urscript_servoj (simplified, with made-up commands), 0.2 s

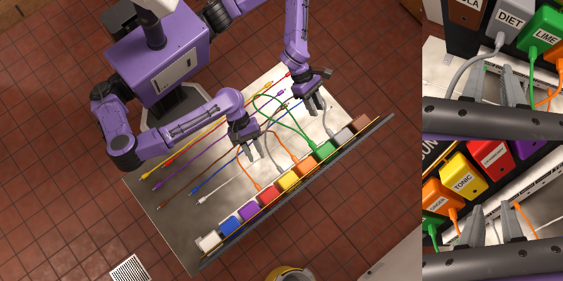R joints 123 16 82 101 34 106 83, 552 8 316, 81 -10 -58, -35 -88 -33, 26. L joints 149 71 49 123 53 66 49, 565 278 294, 81 -6 -58, 5 -98 18, 26. Torso joints 735. Base. Camera 595 -210 1345, -17 13 -98, 64 77 -1
right: servoj([2.1497, 0.2787, 1.4392, 1.7664, 0.5862, 1.8480, 1.4460])
right: rq_move(183)
left: servoj([2.5963, 1.2430, 0.8584, 2.1504, 0.9308, 1.1451, 0.8508])
left: rq_move(184)
set_torso([0.735])
set_base([0.000, 0.000, 0.0000])

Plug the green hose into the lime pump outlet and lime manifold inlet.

right: servoj([2.2309, 0.2858, 1.3620, 1.7766, 0.6233, 2.0131, 1.4289])
left: servoj([2.6656, 1.2135, 0.8087, 2.1863, 0.7603, 1.3919, 0.9731])
left: rq_move(183)
set_base([0.000, 0.000, 0.0005])
